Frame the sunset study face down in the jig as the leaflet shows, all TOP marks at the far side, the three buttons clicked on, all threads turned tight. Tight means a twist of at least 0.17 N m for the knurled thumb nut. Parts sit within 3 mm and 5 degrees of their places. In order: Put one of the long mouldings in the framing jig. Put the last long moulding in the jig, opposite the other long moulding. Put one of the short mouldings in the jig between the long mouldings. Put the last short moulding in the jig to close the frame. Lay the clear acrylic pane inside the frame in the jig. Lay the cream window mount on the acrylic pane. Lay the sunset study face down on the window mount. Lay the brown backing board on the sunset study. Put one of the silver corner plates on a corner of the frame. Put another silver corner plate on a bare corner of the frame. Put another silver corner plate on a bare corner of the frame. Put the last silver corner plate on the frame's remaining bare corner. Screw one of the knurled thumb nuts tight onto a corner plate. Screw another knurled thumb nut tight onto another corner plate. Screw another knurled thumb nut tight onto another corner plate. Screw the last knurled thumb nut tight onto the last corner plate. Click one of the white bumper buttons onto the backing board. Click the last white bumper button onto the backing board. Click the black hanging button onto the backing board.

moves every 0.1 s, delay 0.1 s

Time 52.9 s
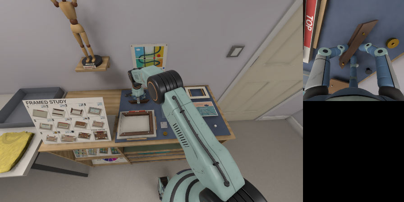C553 R478677386500600500490500600028t500478647i519511647m481511647e515572319

Rt500507496i493494495
Rt500509496i494495497m506495497
Rt500508498i495495498m505495498
Rt500508497i497496499m503495498
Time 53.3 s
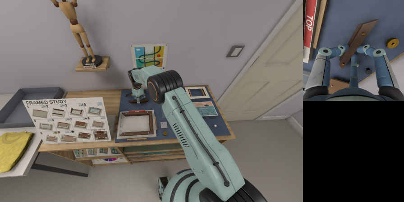C553 R478677385500600500490500600020t500478646i513510644m487510645e515572319

Rt500507497
hold
R500498500
R500490500t500507498i498496499m501497499
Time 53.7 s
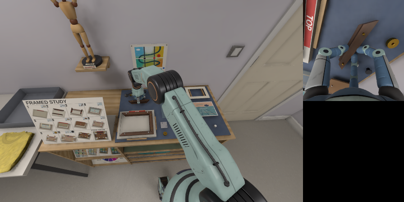C553 R478677385500600500490500600019t500478646i512510645m488510644e515572319

R499481498500499500500t500506498i499496499
R495472490500492500500m500497500
R490468481500484500500
R483479469500473500500i500496499
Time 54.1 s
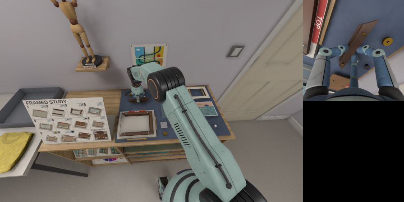C553 R476667382500600500482500598020t500478647i512510645m487510645e515562315

R477492459500464500500
R474499454500460500500
R474500452499459500500m500497499
R474500451499459500500
